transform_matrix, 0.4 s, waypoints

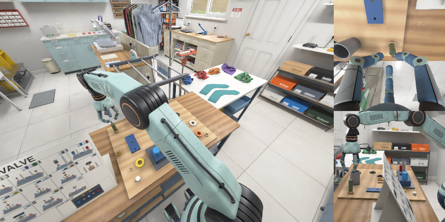R 598 198 147, -1 -1 -100, 51 86 -1, 31, tips 0 -24 146, 20 12 146, -20 12 147. Base. Camera 44 166 634, 60 -39 -70, -55 -84 0
matrix: -0.860 0.510 -0.006 0.598 0.510 0.860 -0.008 0.198 0.001 -0.010 -1.000 0.147; gripper: 0.031; thumb: 0.000 -0.024 0.146; index: 0.020 0.012 0.146; middle: -0.020 0.012 0.147
base: 0.000 0.000 0.000

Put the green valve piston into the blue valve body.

matrix: -0.860 0.510 0.000 0.602 0.510 0.860 -0.004 0.207 -0.002 -0.003 -1.000 0.099; thumb: 0.000 -0.024 0.147; index: 0.020 0.012 0.147; middle: -0.021 0.012 0.147
